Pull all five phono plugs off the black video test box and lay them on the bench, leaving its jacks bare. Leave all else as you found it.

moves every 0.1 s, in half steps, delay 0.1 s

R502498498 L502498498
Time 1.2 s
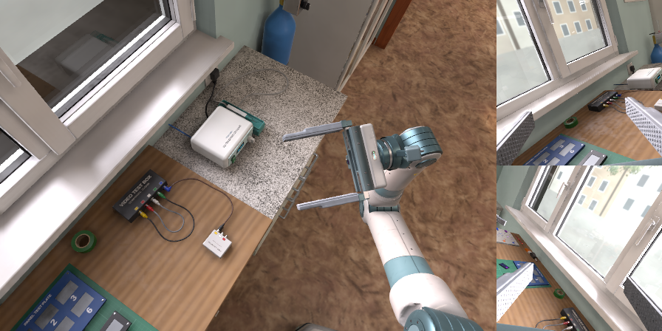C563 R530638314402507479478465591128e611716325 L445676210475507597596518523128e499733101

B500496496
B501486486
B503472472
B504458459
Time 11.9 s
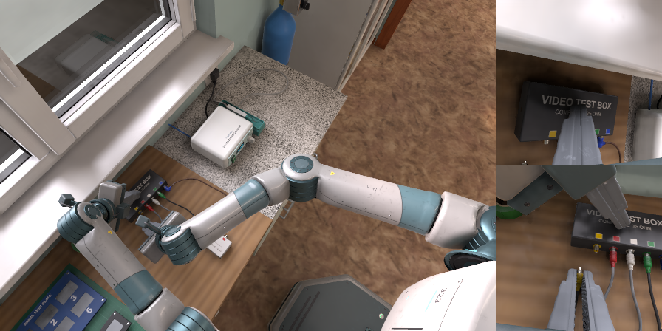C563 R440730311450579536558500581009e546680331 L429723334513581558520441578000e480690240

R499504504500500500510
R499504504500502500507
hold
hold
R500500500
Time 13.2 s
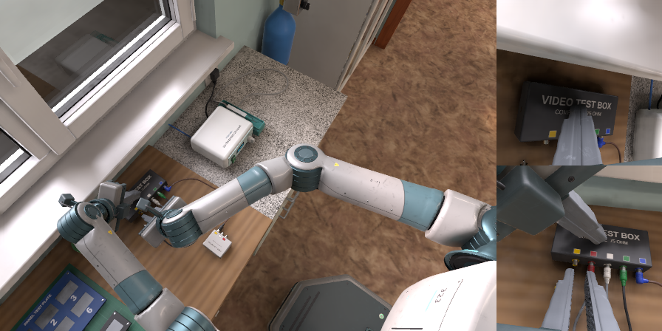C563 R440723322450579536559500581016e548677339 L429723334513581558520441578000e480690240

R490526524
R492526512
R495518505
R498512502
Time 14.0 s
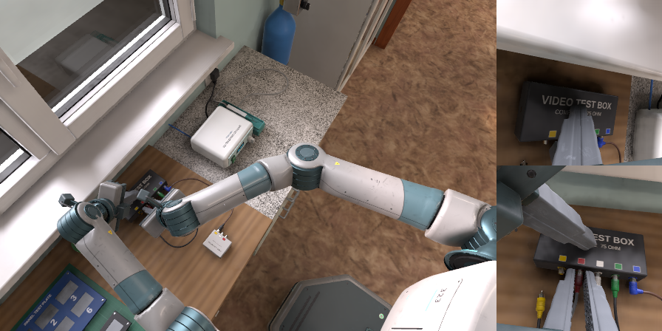C563 R439727326450579536559500581009e549679339 L429723334513581558520441578000e480690240

hold
R500502502
R506500497
R513498492
R522498486
R532500476
R536504465
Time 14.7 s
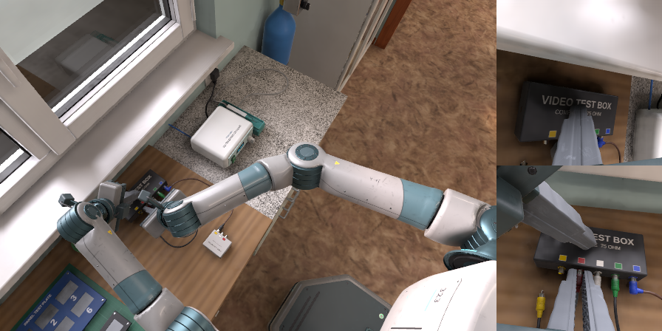C563 R439727326449578537559500581009e549679339 L429723334514581557520441578000e480690240

R531508458
R516514465
R507518472
hold
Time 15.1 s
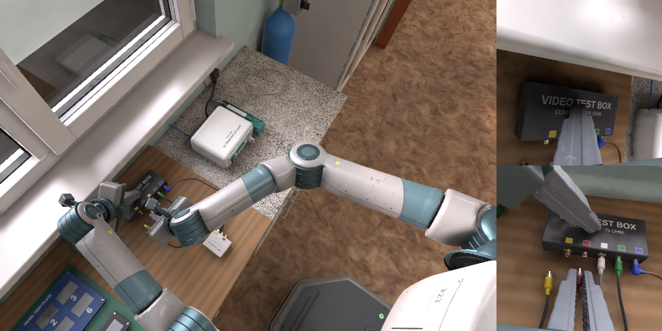C563 R444729320450578537559500581009e550681339 L429723334513581558520441578000e480690240

hold
hold
R500502500
hold
hold
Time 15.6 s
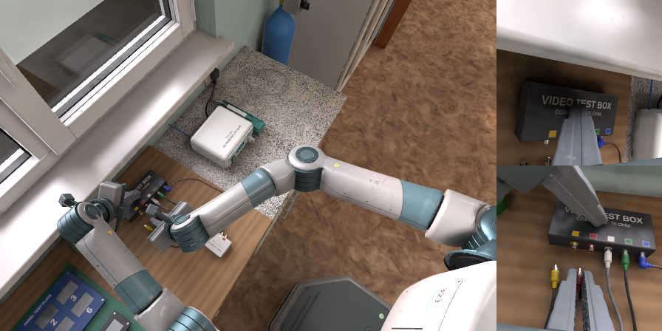C563 R444730318450579536559500581009e550681339 L429723334513581558520441578000e480690240

R500502502500500500510
R500502502500500500507
hold
hold
R500494502
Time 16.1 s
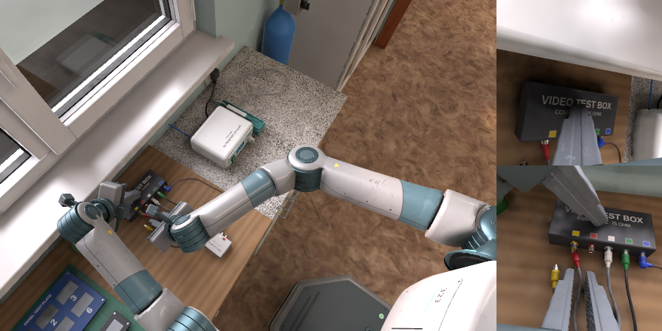C563 R444730318450578536559500581016e550682339 L429723334513581558520441578000e480690240

R498480502
R500464512
R501458538
R503462562
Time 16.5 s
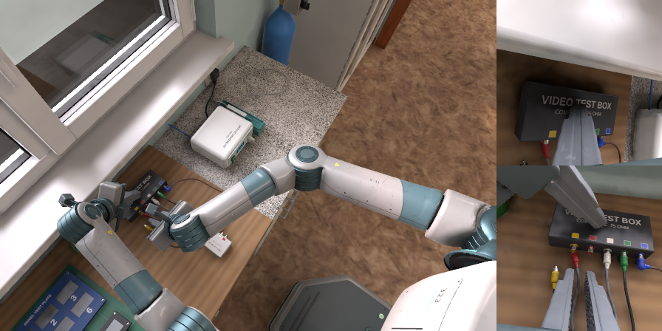C563 R444728318450578536559500581016e550680339 L429723334513581558520441578000e480690240

R497478576
R492496570
R488514549
R487524531
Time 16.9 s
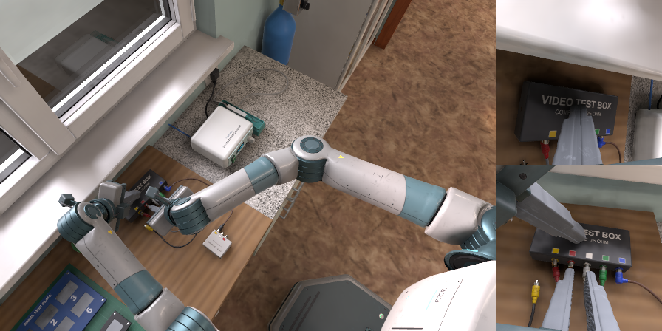C563 R444723329450579536559500581016e552677345 L429723334513581557520441578000e480690240

R491528516
R493524507
hold
hold
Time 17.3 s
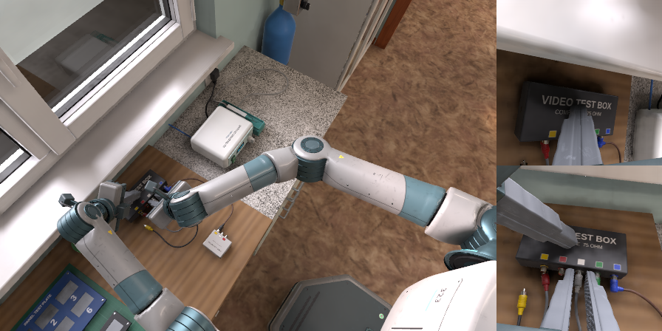C563 R443727331450579536559500581016e552679344 L429723334513581558520441578000e480690240

hold
R500502502500500498484
hold
hold
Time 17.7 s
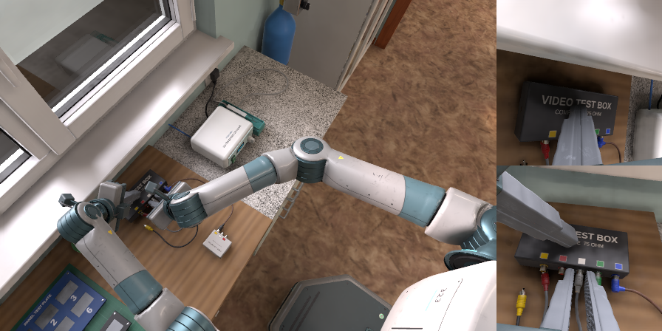C563 R442728331450579536559500581010e552679344 L429723334513581558520441578000e480690240

hold
R502500500
R509500494
R518498489
R529498481
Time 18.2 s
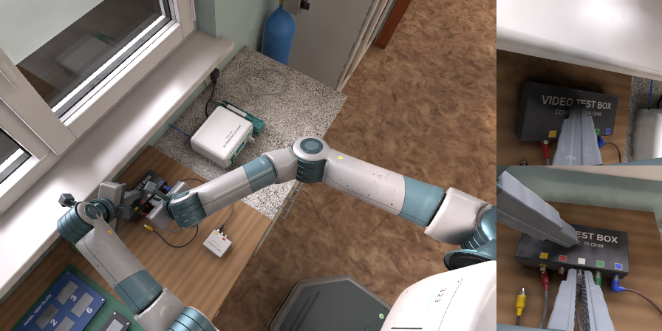C563 R443728331450579537559500581009e552679344 L429723334514581557520441578000e480690240

R538502473
R539506467
R527512471
R516516477
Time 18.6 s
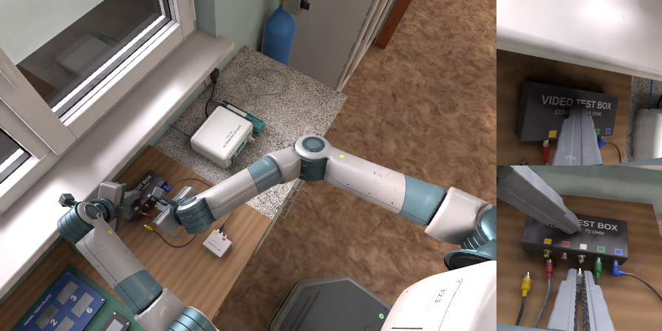C563 R448728327450579536559500581009e554680346 L429723334513581558520441578000e480690240

R509516484500500500500
hold
hold
hold
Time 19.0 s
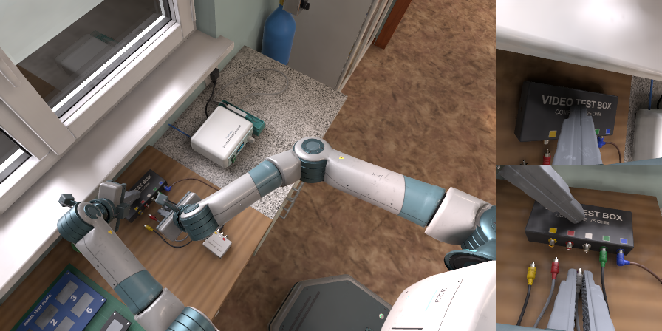C563 R449730325450579537559499581009e554682345 L429723334513581558520441578000e480690240

hold
hold
R500502500500500500510 L504520499
R500498502500500500507 L504502499
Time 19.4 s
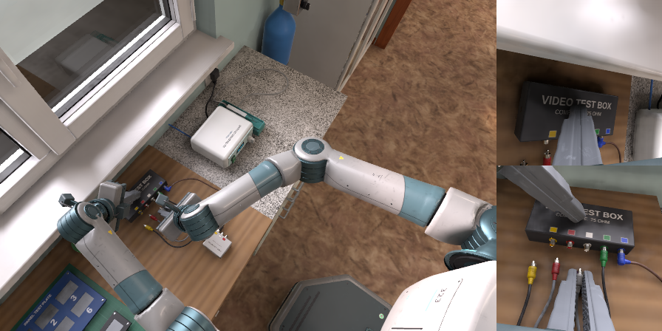C563 R449730324450579537559500581009e554682345 L429723334513581558520441578000e480690240

R500484502 L507488503
R499468506 L512476512
R501456526 L531472537
R502454548 L552472564
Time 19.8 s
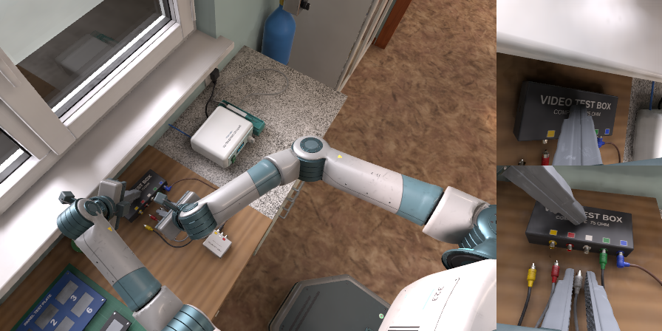C563 R449727325450579536559499581016e554680346 L430721336514582556519443580000e480689241

R499468563 L562486576
R491488565 L560502577
R486508549 L542518554
R485520531 L524530530
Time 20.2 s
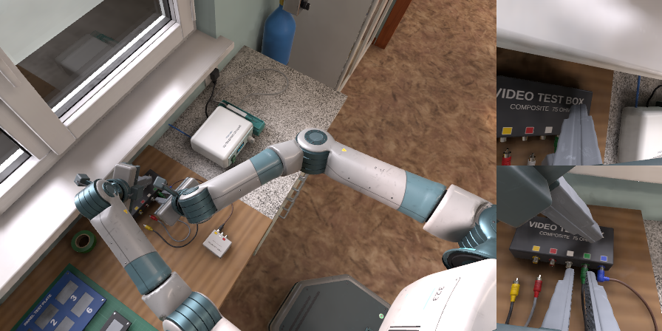C563 R448724334450579536559500581016e556678349 L438720346514582555520443580000e483687247

R491524516 L512540510
R495522507 L506544501
R498516502 L504536497
hold
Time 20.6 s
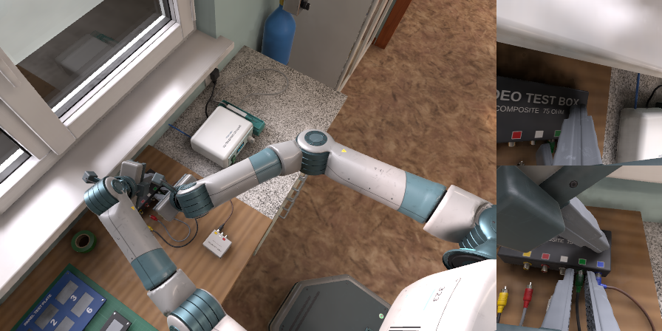C563 R446727336450579537559499581016e556679349 L439723349513581557520441579000e485689248

hold
R498504502500500500484
hold
hold
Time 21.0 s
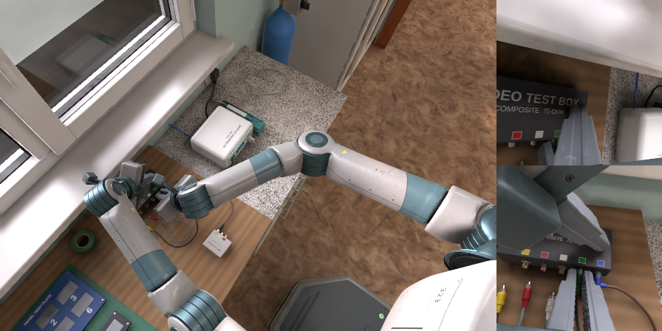C563 R446728337450579537559499581009e556680349 L439723349513581558520441578000e485689248

hold
R500500500
R508498497
R515498491
R525498483
R536500475
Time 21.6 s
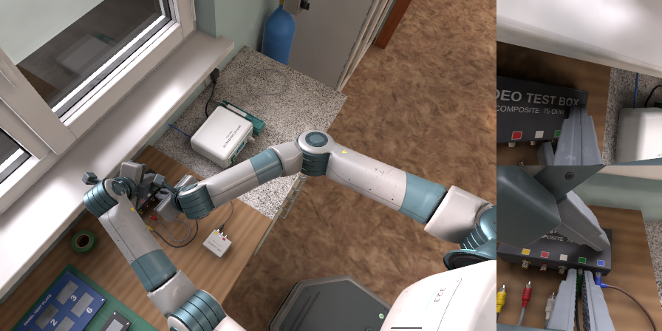C563 R447728336449578537559500581009e557680350 L439723349513581558520441578000e485689248

R541504470
R538508473
R525516481
R516516489
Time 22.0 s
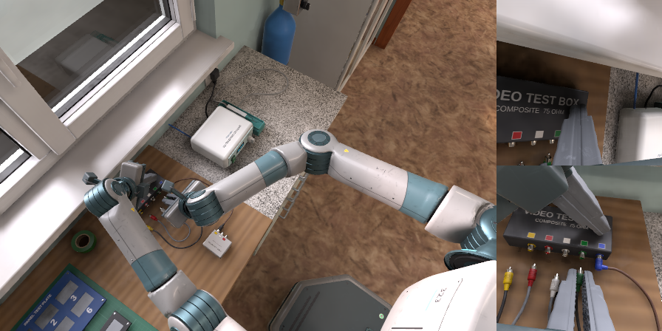C563 R453728332450578537559500581009e558682351 L439723349513581558520441578000e485689248

R509514494
hold
R502504500
hold
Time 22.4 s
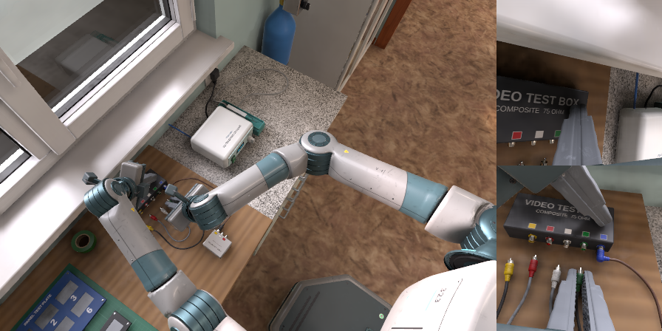C563 R454730331450579537559499581009e559683352 L439723349513581558520441578000e485689248

hold
R500500500498500500510
R500500500498500500507
hold
hold
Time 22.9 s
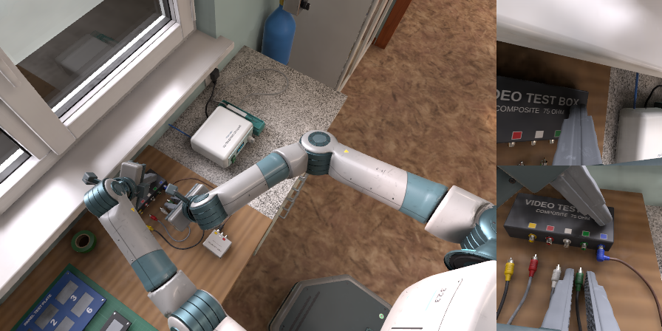C563 R454730331450579536559500581016e559683352 L439723349513581558520441578000e485689248

R498492502
R498476502
R502462514503494493500
R510458533507482484500
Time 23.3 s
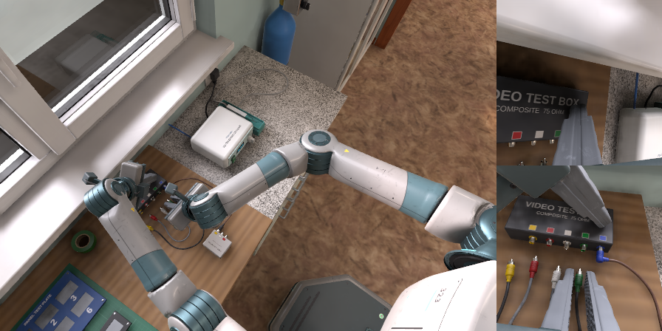C563 R454728331450579536559500581016e559683352 L439723349513581558520441578000e485689248

R515464552510470476496
R513474565509464470500
R511486561508460466500
R507494550506458466500
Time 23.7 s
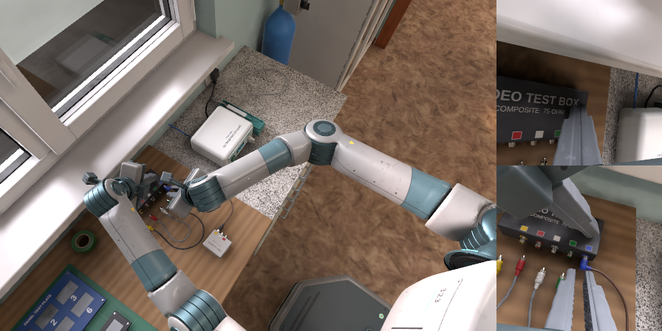C563 R456723338455583533546490588012e560676356 L439723349513581558520441578000e485689248

R504502532516442465500
R503502518530418462500
R501502508544392460500
R501500504552376458500
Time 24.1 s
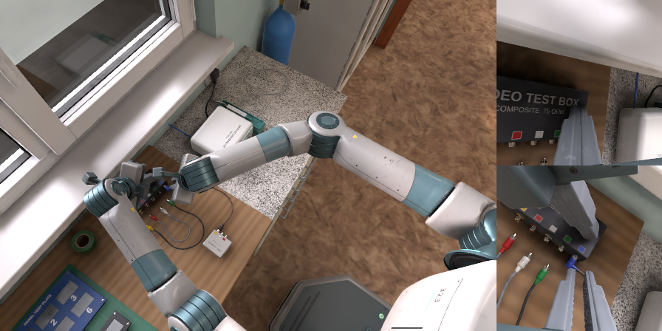C563 R457723343462588528504471596012e560668358 L439723349513581558520441578000e485689248

R500500502555372458500
R500500500556372460500
R494510503545394466500
R489528508528430477500
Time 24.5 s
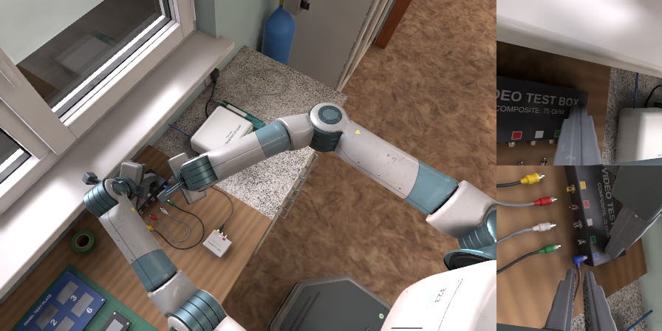C563 R457723343462588528446454571012e560662358 L439723349513581558520441578000e485689248

R484538513514464487500
R484540513
R487528508
hold
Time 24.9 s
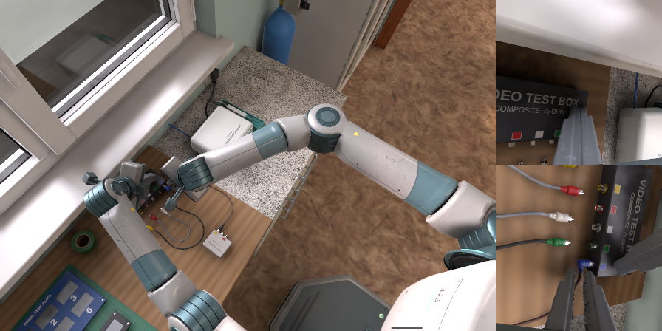C563 R454728345463589528428454552012e558663357 L439723349513581558520441578000e485689248

hold
hold
R500502502500500502488
hold
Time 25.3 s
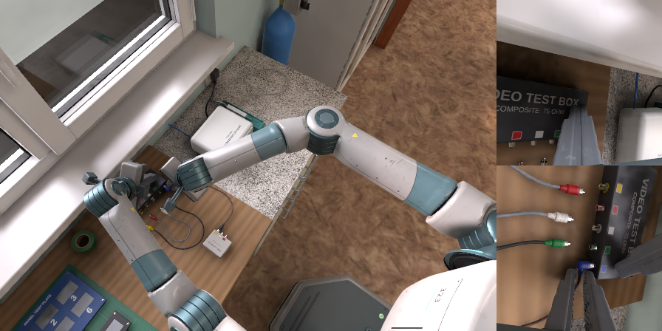C563 R454729345462588528428453552009e558663356 L439723349513581558520441578000e485689248

hold
hold
R504500499
R511500494
R520500486
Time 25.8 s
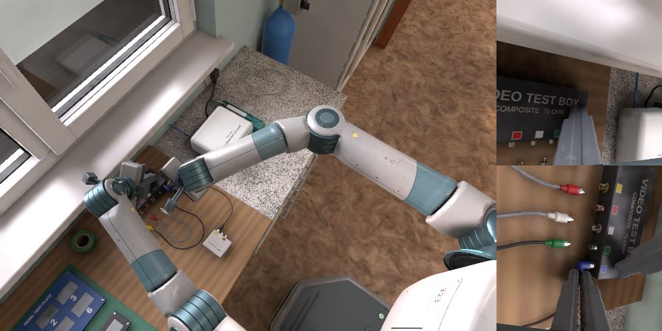C563 R454729345462588528429453552004e559663357 L439723349513581558520441578000e485689248

R531500478
R540502475494500491500
R544504476486498480500 L504538497
R534508486481500473500
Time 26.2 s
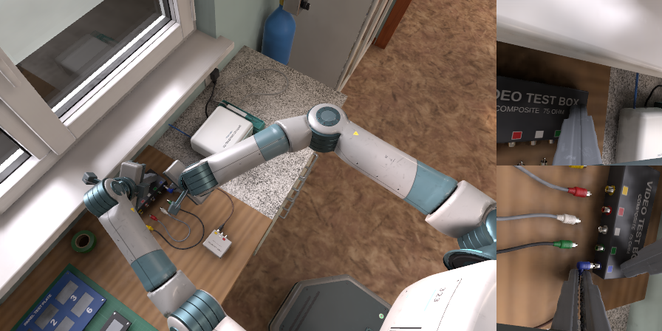C563 R458729342462588528428453552004e560663359 L439723349513581558520441578000e485689248

R523512490479500473500
R515510491484500478500
R508508497489500486500
hold
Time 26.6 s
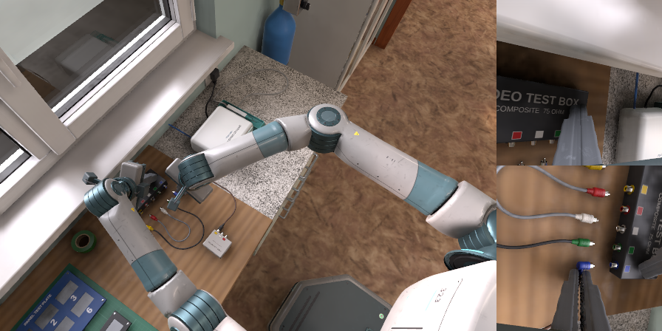C563 R462730341473594519424467556004e559663357 L439723349513581558520441578000e485689248

R502502500
hold
hold
hold
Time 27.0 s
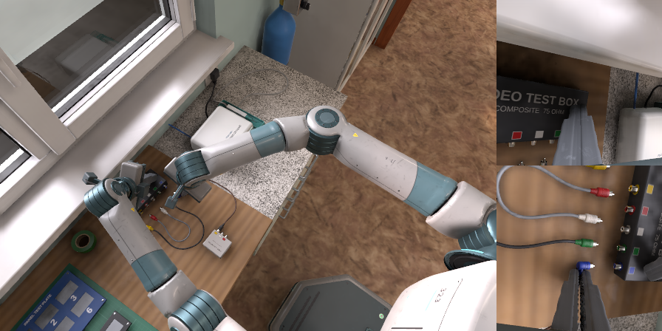C563 R462731340477596517423471556004e558663356 L439723349513581558520441578000e485689248

R498500502500500500510 L504520497
R500498500500500500508 L504502497
R504480497 L504488499e505484515
R513460492500500502540 L506472497496502501500
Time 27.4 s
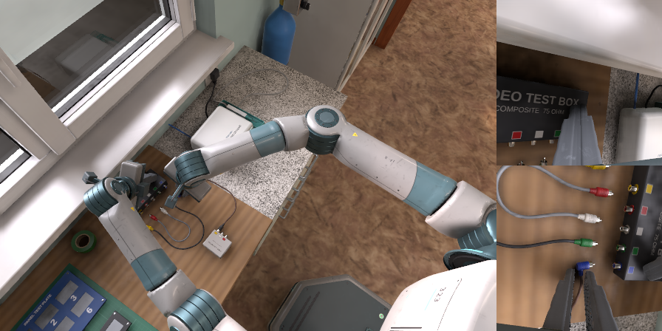C563 R462730341477596517422471556012e558662356 L439723349514581556519442579000e485688249

R523432490505500507540 L508448488498502500500
R536412486508500513540 L509424472500502500540
R552402483513500518540 L509412448500500500540
R566396480516500522540 L505410426500500500540
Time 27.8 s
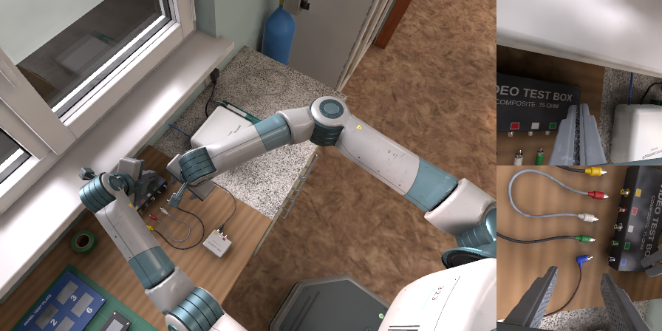C563 R465721339473594520424467555076e561658359 L440716347514582556520443579019e485687249

R583402475518500523537 L502416410500500500540
R592412470518500523500 L498424397500500500540
R589434466516500522500 L496434387500502500540
R577456466511500516500 L494444383500502498540e461504419
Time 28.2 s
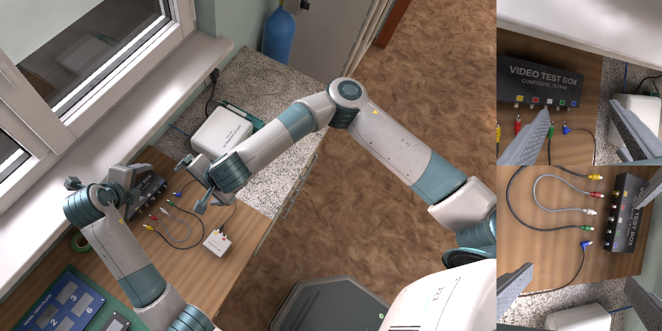C563 R479705335460587529430450551128e571648369 L440702332513582556520443579112e479689238

R552476475508500511500 L493460394500502498516e460500414
L494474410e463494417
L497486440e475494439
hold
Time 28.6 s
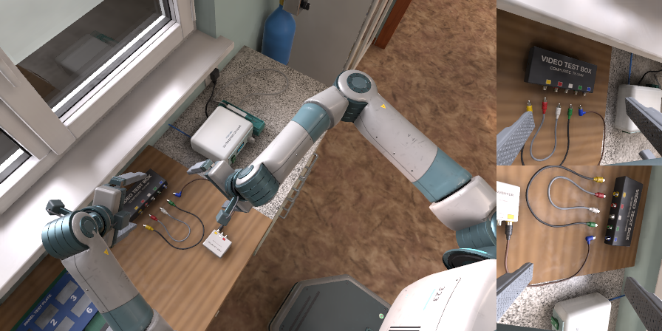C563 R485702332456584532432445549128e573647371 L439697319513582556520443579128e475690228

R504500499
L503498495
hold
hold
hold
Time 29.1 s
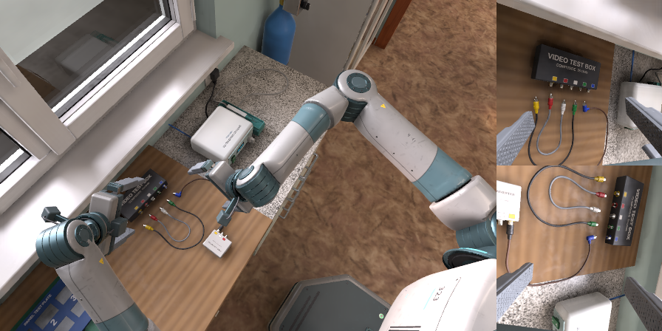C563 R485702332456584532432446549128e573647371 L439697316514582556520443579128e473689223

hold
R504498497
R506496497
hold
R504496497
hold
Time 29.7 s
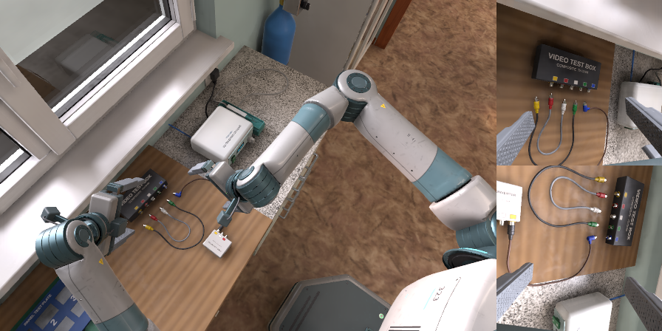C563 R485702331456584532432446549128e573647371 L438697316514582556520443579128e473689223

hold
hold
hold
hold
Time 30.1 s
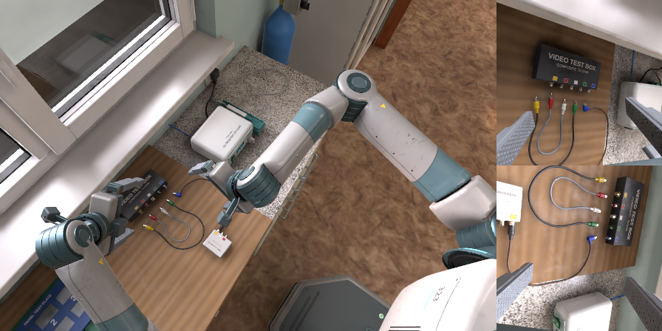C563 R485702331456584532432446549128e573647371 L438697316514582556520443579128e473689223

hold
hold
hold
hold
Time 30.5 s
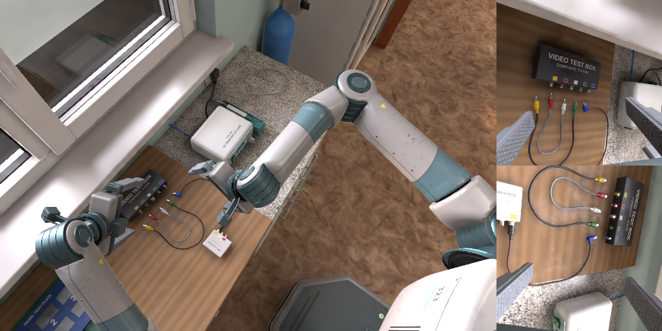C563 R485702331456584532432446549128e573647371 L439697316514582556520443579128e473689223

done
